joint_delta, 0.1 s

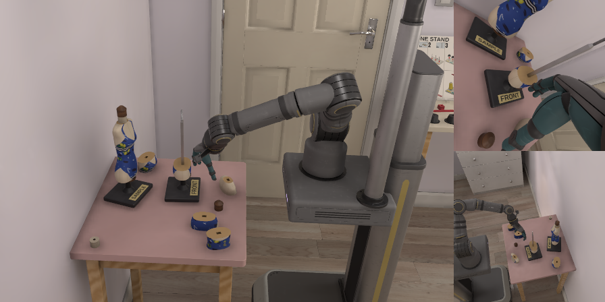R joints 88 -45 104 112 6 53 70, 426 96 882, -13 -10 -99, 58 -82 1, 81, tips 13 -9 104, 20 88 104, 5 88 105. Torso joints 483. Base. Camera 343 1286 1627, 1 -87 -50, -100 -3 3

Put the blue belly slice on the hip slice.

R625383609288553700547500t500500500i500501500m500500500 B500500500
